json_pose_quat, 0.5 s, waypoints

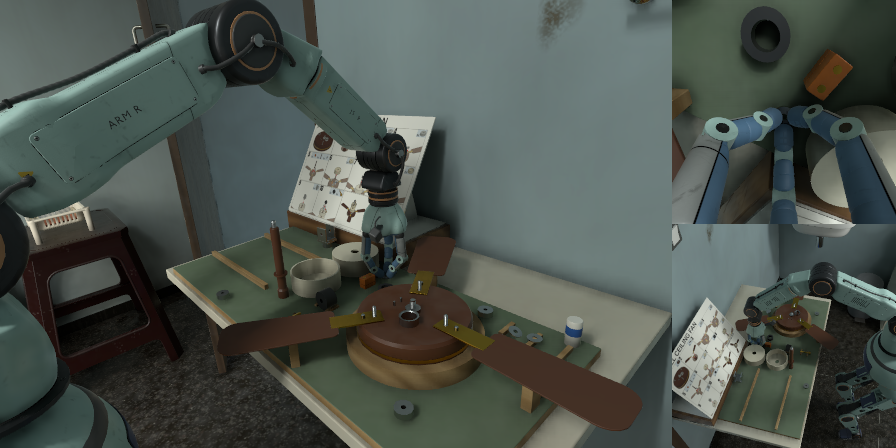R 590 -76 791, -1 0 -100, 14 99 0, 7, tips 0 -11 147, 11 6 147, -9 5 147. Base. Camera -80 -509 1198, 72 60 -35, 62 -78 -8
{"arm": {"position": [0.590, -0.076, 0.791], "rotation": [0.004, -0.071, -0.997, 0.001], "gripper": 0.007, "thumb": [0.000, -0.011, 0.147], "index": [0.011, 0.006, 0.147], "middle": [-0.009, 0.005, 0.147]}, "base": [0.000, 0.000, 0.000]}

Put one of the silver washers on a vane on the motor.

{"arm": {"position": [0.590, -0.076, 0.796], "rotation": [0.003, -0.070, -0.998, 0.000], "gripper": 0.000, "thumb": [0.000, -0.005, 0.144], "index": [0.003, 0.002, 0.143], "middle": [-0.001, 0.001, 0.142]}}
